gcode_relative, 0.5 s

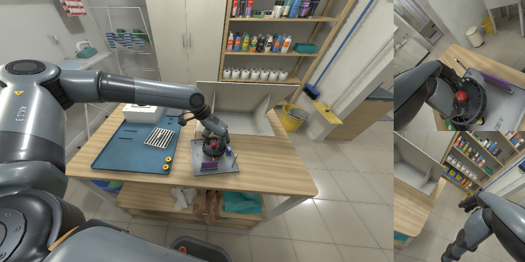R 380 -419 372, 1 0 -100, 100 0 1, 96, tips 17 -13 122, 29 106 123, 6 107 125, -18 107 121. L 482 36 86, 0 -1 -100, 9 100 -1, 32, tips 17 -22 123, 26 -70 124, 6 -71 124, -13 -41 63. Base. Head 15 45. Camera 129 20 512, 68 18 -71, 25 -97 0

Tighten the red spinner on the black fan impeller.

T2 G91 G1 X1.5 Y-0.6 Z0.5 A0.6 B0.2 C26.2 S31.2
T2 M100 (thumb) -0.1 -1.1 0.2
T2 M100 (ring) 0.0 0.0 0.9
